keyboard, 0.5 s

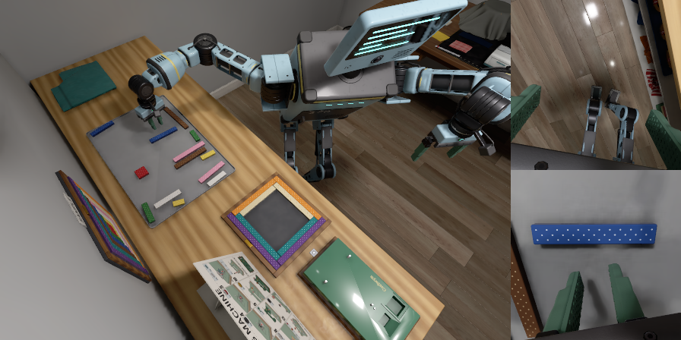R -416 899 803, 0 100 0, -63 0 -78, 28. L 570 652 476, 0 100 0, -99 0 -12, 110. Base. Camera 948, 2 85 53, 100 -3 0

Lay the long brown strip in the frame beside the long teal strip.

B 6 65 -5.3
